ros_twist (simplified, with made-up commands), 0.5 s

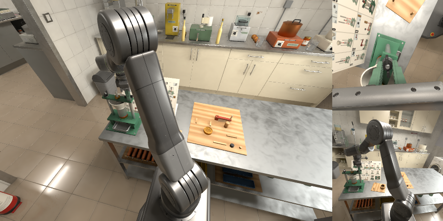R 458 374 266, 0 0 -100, -92 -39 0, 20. Base. Head 13 45. Camera -89 21 762, 69 16 -71, 23 -97 0

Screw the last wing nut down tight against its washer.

twist: {linear: {x: 0.000, y: 0.000, z: 0.000}, angular: {x: 0.00, y: 0.00, z: -0.36}}
gripper: {position: 0.058}
cmd_vel: {linear: {x: 0.000, y: 0.000}, angular: {z: 0.000}}
head: {pan: 0.00, tilt: 0.00}
